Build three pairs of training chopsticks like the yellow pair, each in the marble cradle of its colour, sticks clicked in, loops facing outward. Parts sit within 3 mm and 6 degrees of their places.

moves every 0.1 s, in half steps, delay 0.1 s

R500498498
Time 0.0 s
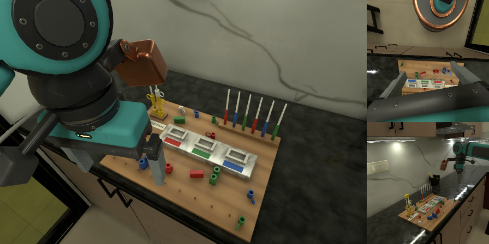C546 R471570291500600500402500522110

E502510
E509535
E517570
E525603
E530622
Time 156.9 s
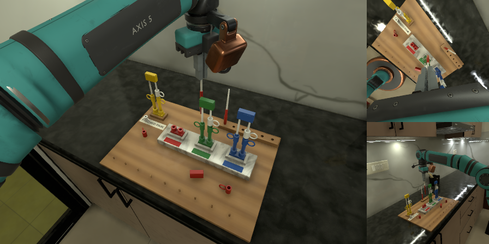C546 R502580366500600500584500554004

R415564496
R450568496
R476556496
R491536499
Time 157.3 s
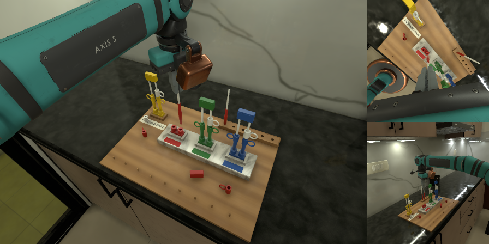C546 R489590365500600500584500554004

R496518499
hold
hold
hold
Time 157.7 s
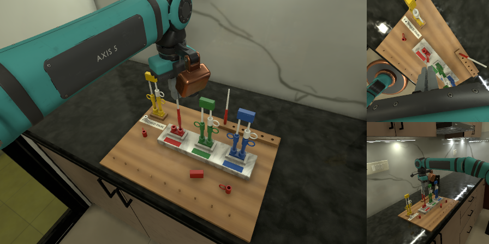C546 R488594366500600500584500554004

R498500499
R498506499
R497512498
R497514498
R497516498
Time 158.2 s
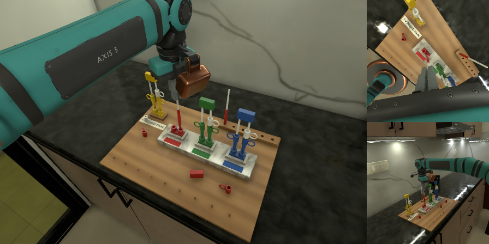C546 R488595366500600500584500554004

R498520499
R498524499
R498528499
R498524499
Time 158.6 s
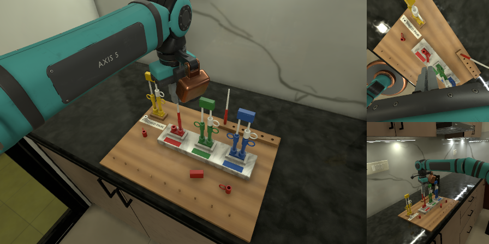C546 R488598365500600500584500554004

R498526499
R498512499
R498504499
R498500499
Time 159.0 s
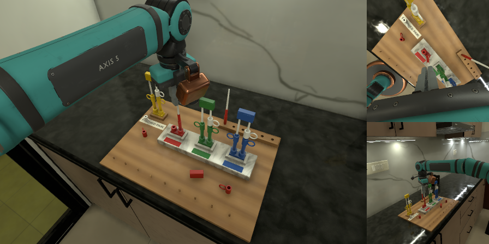C546 R488600365501600501584499555004

R498498499
R498496499
hold
hold
R497496498500500500510
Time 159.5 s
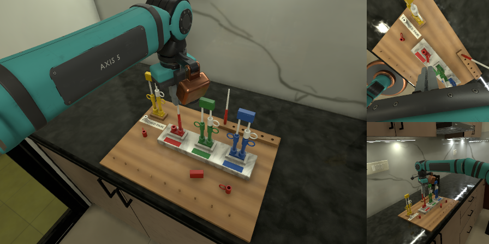C546 R488600366500600500584500554004

hold
hold
R498498499
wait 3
R497490498
R497478498
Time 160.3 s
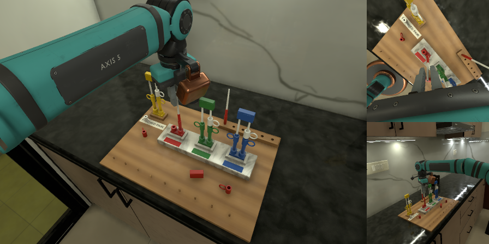C546 R488600366500600500584500554014

R497452498
R498424499
R498392499
R494380498502502501500
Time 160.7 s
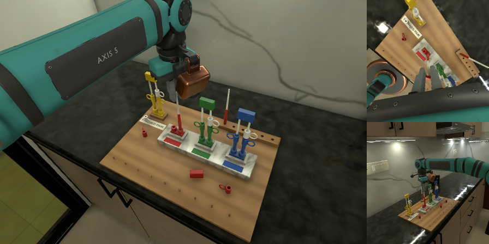C546 R488595366500600500584500554014

R476408501508504503500
R453460506515508507513
R437530510521510508500
R430580511523510512500
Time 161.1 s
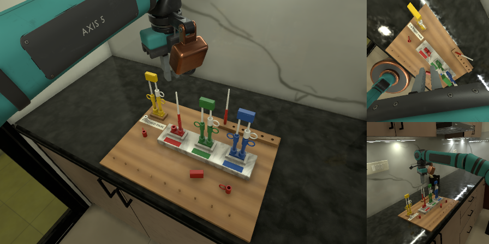C546 R485578366499600504585499553022

R429612509525510513500
R430620510525510512500
R430622511524512511500
R428622511523512512500
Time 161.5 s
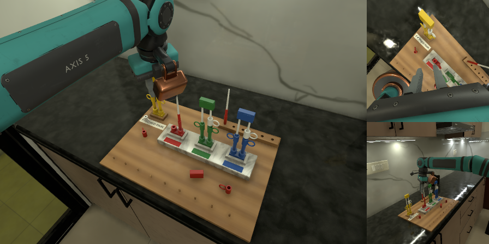C546 R473594368492598518588498547027

R429622511523510512500
R434618508522510513500
R444610507519508511500
R456600504514506508500
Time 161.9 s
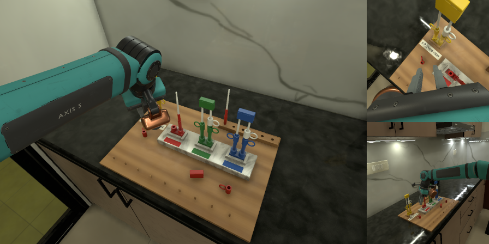C546 R462616370487594532591499541027

R472580503508504506500
R482560501506502502500
R491534501504502502500
R494518498
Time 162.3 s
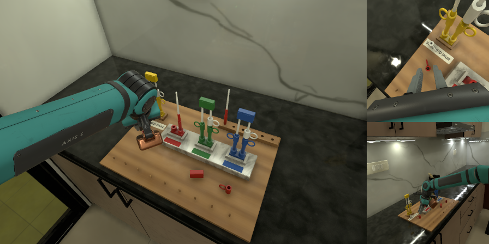C546 R456631371484591538592500538027

hold
hold
hold
hold
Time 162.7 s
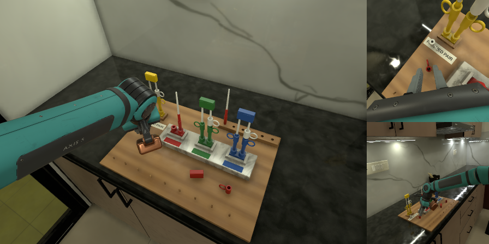C546 R455634371484591539593500538027

hold
R500498500
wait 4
R501506498
R500516500
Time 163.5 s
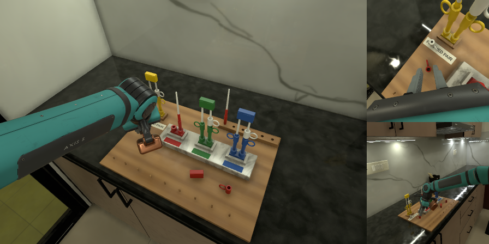C546 R455634371484591539593500538027

R500528500
R498534499
R499530497
R499522497
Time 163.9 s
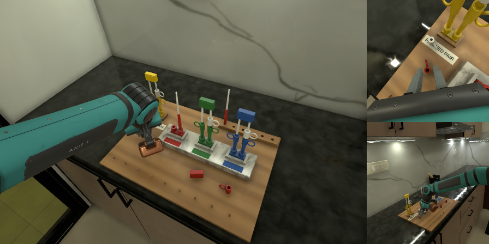C546 R455639372484591539593500538027

R499510497
hold
hold
R498498499500502500473
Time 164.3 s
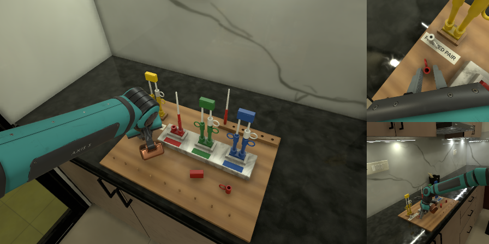C546 R456641372484591539593500538027

hold
hold
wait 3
R499490497
R499478497500498500500
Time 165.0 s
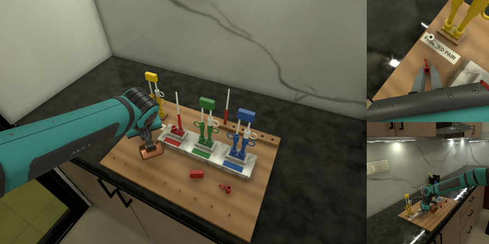C546 R455641372484591539593500537014

R500448494501492496500
R503422488499484491500
R511408474499460476500
R518412460498436464500
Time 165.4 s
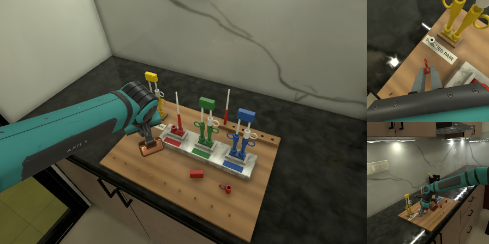C546 R456635371485591539591498541014

R525426447496414455500
R527436441495404453500
R526444440491400452500
R528446440490398454500
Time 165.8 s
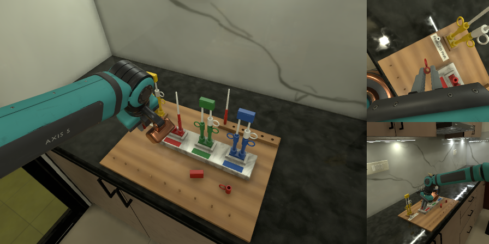C546 R460621363491594531563481576014

R527448438487398457500
R528448438483398459500
R527446440481396463500
R527446441479396464500
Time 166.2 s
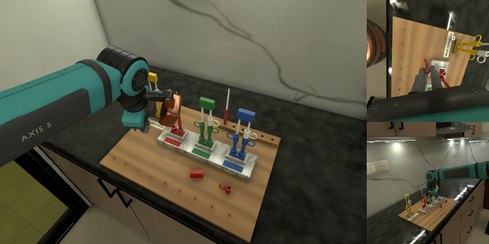C546 R464613354499597523510477597014

R530446450476394468500
R531446464474394470500
R532446490471394474500
R532446514468394476500
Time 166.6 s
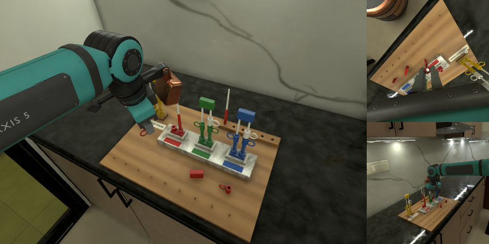C546 R470603344509599511441496580014

R532446533466394480500
R533446543464394484500
R532444547462396485500
R533444547461396487500
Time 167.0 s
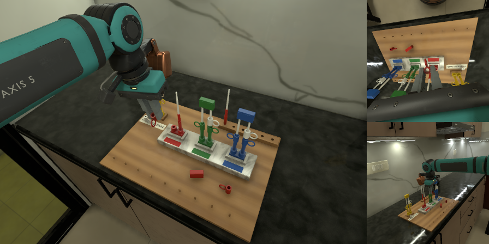C546 R476594348518598501406518528014

R534444546459398491500
R532444546456398494500
R533446546452400496500
R531452545451404498500
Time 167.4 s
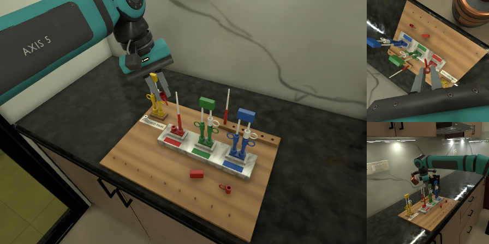C546 R482585357527596491410522464014

R529474541455414501500
R524500534461428503500
R516526521472452501500
R507538510484472499500
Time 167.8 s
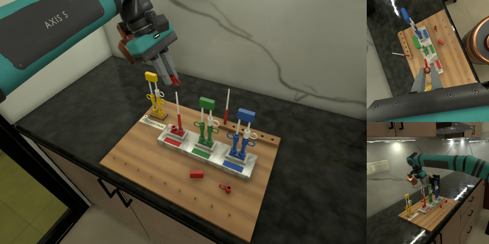C546 R487579364535592482442506419014

R501532502
R499518498500496500500
R499506498
hold
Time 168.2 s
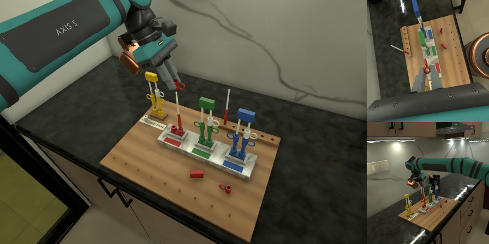C546 R488585366538590480452500412014

hold
hold
R496502497500502500500
R496510497
R496524497502502499500
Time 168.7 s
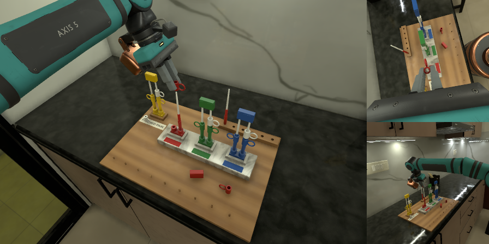C546 R488586366537591480452500412014

R499540498
R499564498
R499584498
R497590499
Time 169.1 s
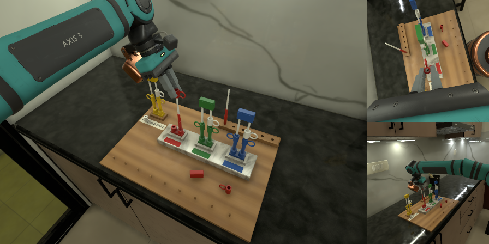C546 R488594366537591480451501413014

R496584497
R496568497
R499558498
R499546498
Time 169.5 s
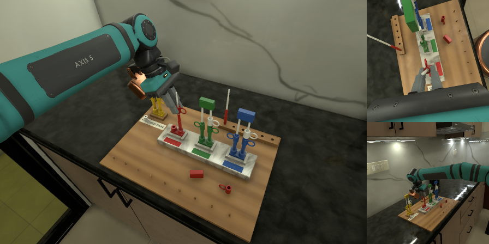C546 R488609366537591480451501413014

R499542498
R499530498
R497522499
hold
